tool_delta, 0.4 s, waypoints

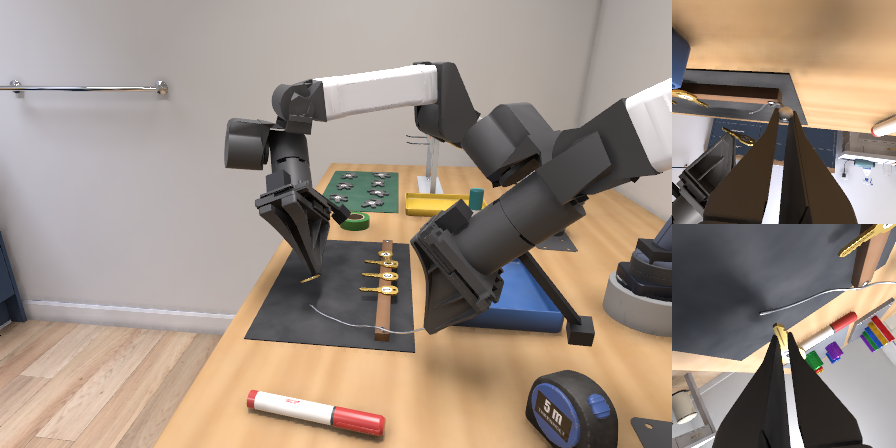R -31 281 556, 12 68 -72, 89 -39 -22, 7. L 111 281 417, -62 72 31, -45 -1 -89, 9. Camera 328, 0 36 93, 100 0 0

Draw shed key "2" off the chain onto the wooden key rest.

R505511508506507495493 L500500498500500501497
